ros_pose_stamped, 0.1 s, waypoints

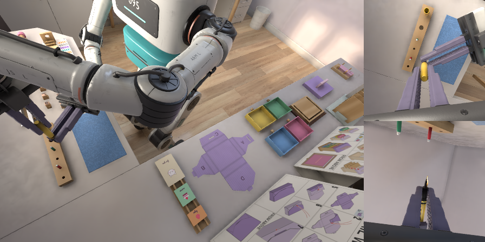R 520 80 145, 85 53 4, -53 85 0, 11. L 526 83 219, -1 -1 -100, -96 -26 1, 14. Base. Camera 482 453 661, -47 -26 -84, -68 71 16
right_pose: {position: {x: 0.5200, y: 0.0800, z: 0.1445}, orientation: {x: -0.190, y: 0.664, z: 0.199, w: 0.695}}
right_gripper: {position: 0.0108}
left_pose: {position: {x: 0.5264, y: 0.0834, z: 0.2194}, orientation: {x: 0.795, y: -0.607, z: -0.001, w: 0.005}}
left_gripper: {position: 0.0142}
base: {forward: 0.0000, left: 0.0000, turn_left: 0.000}

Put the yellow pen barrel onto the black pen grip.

right_pose: {position: {x: 0.5198, y: 0.0791, z: 0.1447}, orientation: {x: -0.190, y: 0.662, z: 0.196, w: 0.698}}
right_gripper: {position: 0.0010}
left_pose: {position: {x: 0.5266, y: 0.0832, z: 0.2197}, orientation: {x: 0.795, y: -0.607, z: 0.001, w: 0.004}}
left_gripper: {position: 0.0096}
base: {forward: -0.0003, left: 0.0000, turn_left: -0.001}
